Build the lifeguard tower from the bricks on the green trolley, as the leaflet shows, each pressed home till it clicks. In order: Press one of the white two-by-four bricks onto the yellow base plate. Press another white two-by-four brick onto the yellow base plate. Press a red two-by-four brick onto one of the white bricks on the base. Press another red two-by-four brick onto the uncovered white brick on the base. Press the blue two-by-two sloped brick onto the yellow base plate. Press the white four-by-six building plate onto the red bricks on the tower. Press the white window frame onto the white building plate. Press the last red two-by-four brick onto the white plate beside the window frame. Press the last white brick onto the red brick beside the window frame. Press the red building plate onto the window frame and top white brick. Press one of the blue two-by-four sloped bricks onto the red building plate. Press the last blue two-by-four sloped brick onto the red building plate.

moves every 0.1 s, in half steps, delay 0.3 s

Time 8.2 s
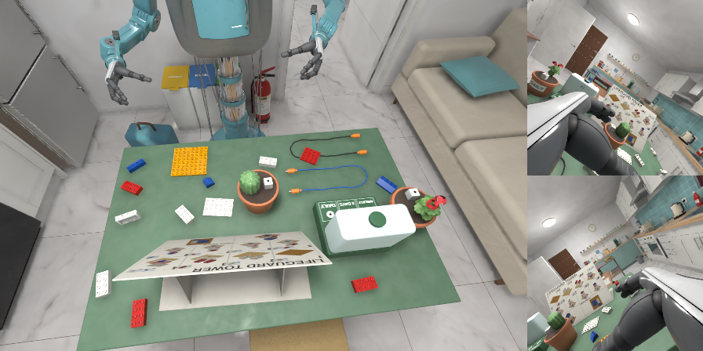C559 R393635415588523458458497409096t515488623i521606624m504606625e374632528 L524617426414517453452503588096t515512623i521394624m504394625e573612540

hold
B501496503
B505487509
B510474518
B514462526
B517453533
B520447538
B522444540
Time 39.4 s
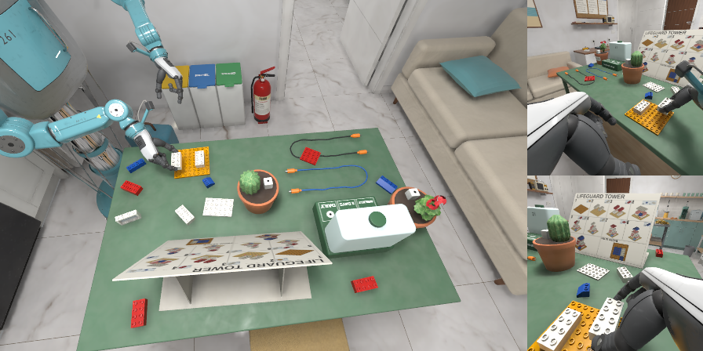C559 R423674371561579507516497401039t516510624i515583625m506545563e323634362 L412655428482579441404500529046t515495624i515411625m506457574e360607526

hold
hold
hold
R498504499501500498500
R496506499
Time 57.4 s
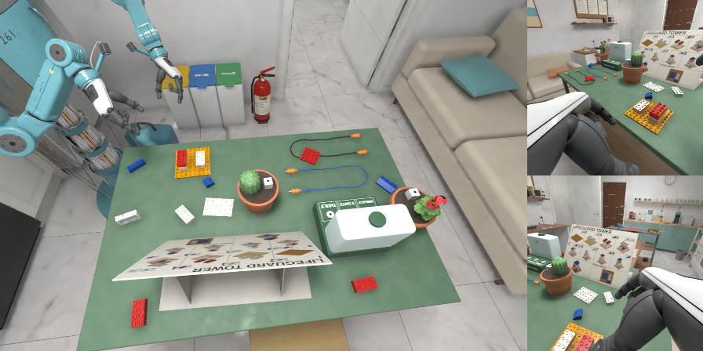C559 R407630375559580507514498401053t515500625i515593625m506543574e326632360 L412655428482579441404500529046t515495624i515411625m506457574e360606526

R500526500e502526494 L500526500e485550495
R501538498e503538497 L500540500e487562494
R501548498e498544499 L500548500e487564494
R500552500e496548499 L500552500e490566494
R500550500e498546499 L500550500e491562495
R500546500e501546498 L500544500e493558496
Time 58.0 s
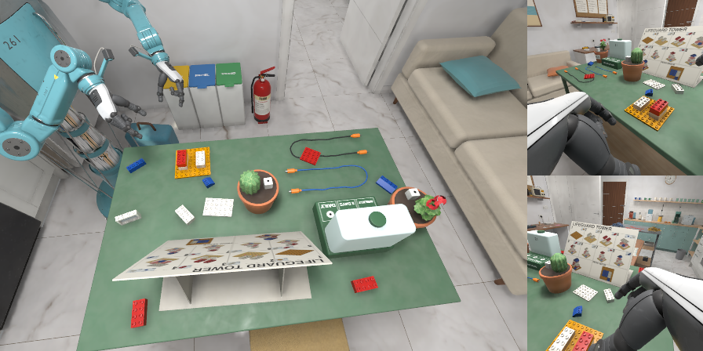C559 R407636375560580507514498401053t515500625i515593625m506543574e327637359 L412660428482579441404500529046t515495624i515411625m506457574e358615525

R500544500e501546498 L500544500e494556498
R500542500e503544500 L500542500e497554497
R500538500e506544500 L500540500e497552497
R500542500e504544498 L500542500e497554497
R500544500e504546498 L500542500e497554497
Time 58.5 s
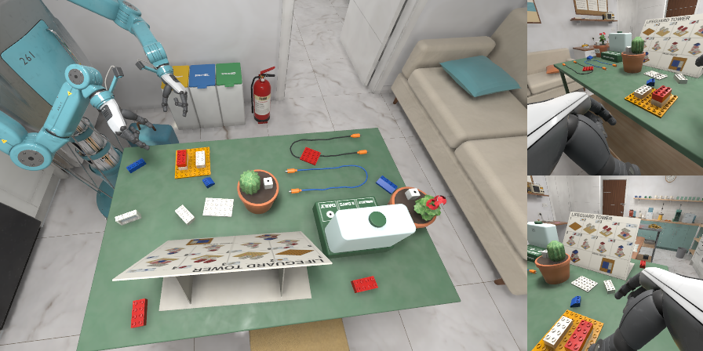C559 R407649375560580507514498401053t515500625i515593625m506543574e326649359 L412673428482579441404500529046t515495624i515411625m506457574e355631524

R500544500e504546498 L500542500e495556496
R500540500e506546500 L500540500e495556496
R500540500e506546500 L500544500e495556496
R500540500e506546500 L500542500e494558495
R500534500e508544499 L500534500e495556496
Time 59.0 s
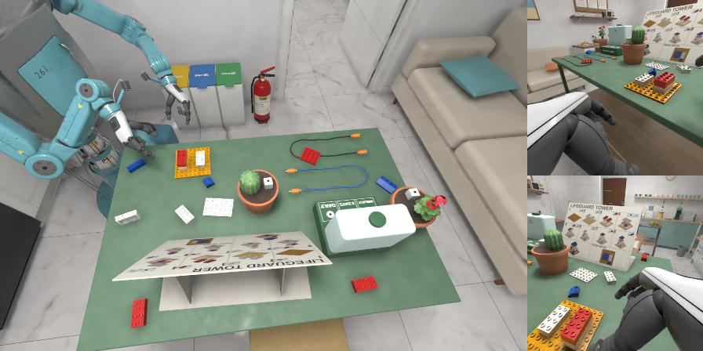C559 R407660375559580507514498401053t515500625i515593625m506543574e327661358 L412684428482579441404500529046t515495624i515411625m506457574e354646523

R500522500e513536500 L500520500e495548496
Le495528493
hold
hold
hold
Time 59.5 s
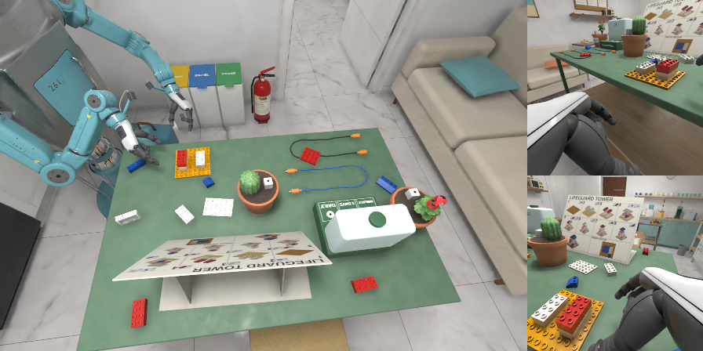C559 R407669375560580507514498401053t515500625i515593625m506543574e329673358 L412694428482579441404500529046t515495624i515411625m506457574e353660522

R500502500
hold
R499500489i500501500
R501502472
R499504449
